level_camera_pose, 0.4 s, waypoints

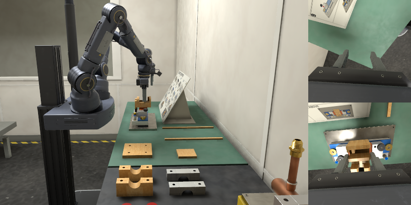R -56 306 1361, 0 100 0, 3 0 -100, 56. L -50 288 1751, 1 100 0, -91 0 -41, 60. Base. Camera 449, 0 24 97, 100 0 0
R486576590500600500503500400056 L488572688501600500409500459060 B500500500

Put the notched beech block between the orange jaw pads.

R486577590500600500503500400046 L487572688
